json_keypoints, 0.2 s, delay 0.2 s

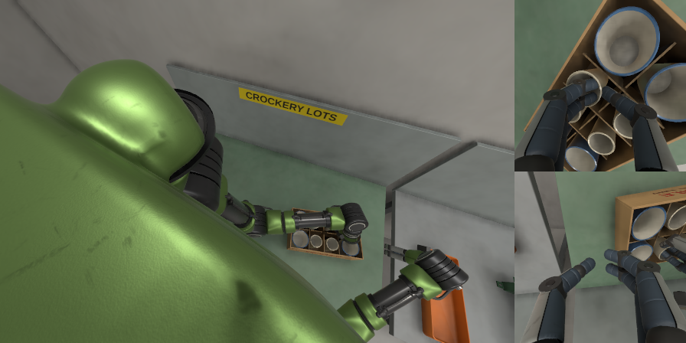R 492 -288 183, 17 28 -95, -58 81 13, 13, tips 0 -16 146, 12 14 147, -12 15 147. L 437 -96 106, 23 20 -95, -29 -92 -27, 2, tips 0 9 144, 12 -10 146, -12 -11 146. Base. Camera 78 45 921, 33 34 -88, 72 -70 0
{"right": {"points": [471.4, -320.9, 296.8, 501.4, -301.2, 181.1, 482.2, -274.5, 185.4], "thumb": [0.0, -15.8, 145.6], "index": [11.5, 14.2, 147.0], "middle": [-11.5, 14.6, 146.5]}, "left": {"points": [409.9, -120.9, 220.7, 434.0, -106.5, 103.5, 440.4, -86.3, 109.4], "thumb": [0.0, 8.9, 144.4], "index": [11.5, -9.7, 145.9], "middle": [-11.5, -10.8, 146.1]}, "base": [0.0, 0.0, 0.000]}

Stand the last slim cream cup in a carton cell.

{"right": {"points": [471.4, -320.9, 296.8, 501.4, -301.3, 181.1, 482.2, -274.5, 185.5], "thumb": [0.0, -16.1, 145.7], "index": [11.5, 14.3, 146.9], "middle": [-11.5, 14.8, 146.5]}, "left": {"points": [409.7, -120.8, 203.8, 434.3, -105.8, 86.9, 440.1, -87.4, 92.2], "thumb": [0.0, -10.2, 134.4], "index": [11.5, 8.1, 137.1], "middle": [-11.5, 6.9, 138.2]}}
